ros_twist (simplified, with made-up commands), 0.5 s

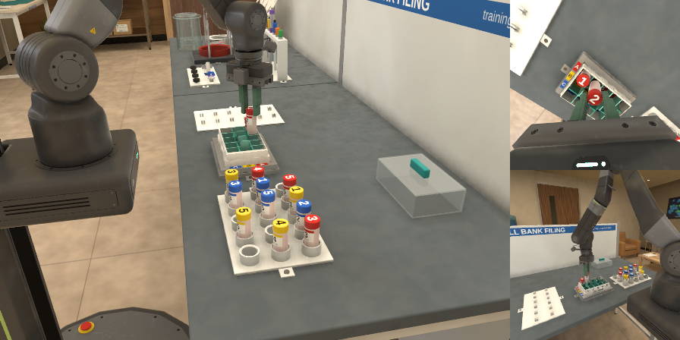R 457 184 121, 0 0 -100, 71 -70 0, 26. Base. Camera 288 -889 502, 14 88 -46, 98 -18 -3

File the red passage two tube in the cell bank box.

twist: {linear: {x: 0.001, y: 0.000, z: -0.072}, angular: {x: 0.00, y: 0.00, z: 0.00}}
gripper: {position: 0.021}
cmd_vel: {linear: {x: 0.000, y: 0.000}, angular: {z: 0.000}}
